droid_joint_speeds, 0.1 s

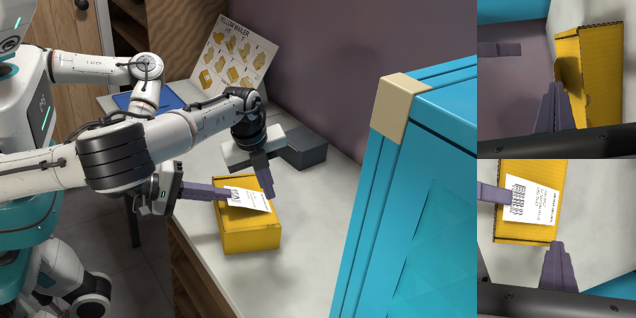R joints 114 25 -116 82 105 -61 -39, 603 -111 167, 31 14 -94, 95 -1 31, 0. L joints 88 -3 -122 108 13 -102 35, 517 -39 112, 97 -1 -26, -26 0 -97, 0. Torso joints 327. Base. Camera 372 -853 780, 17 81 -56, 98 -19 2

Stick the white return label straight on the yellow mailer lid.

[-0.21, -0.40, 0.06, -0.31, -0.06, 0.05, 0.13, 1.00, -0.12, -0.02, -0.09, -0.04, -0.10, -0.03, 0.07, 1.00, 0.000, 0.000, 0.000, 0.00]
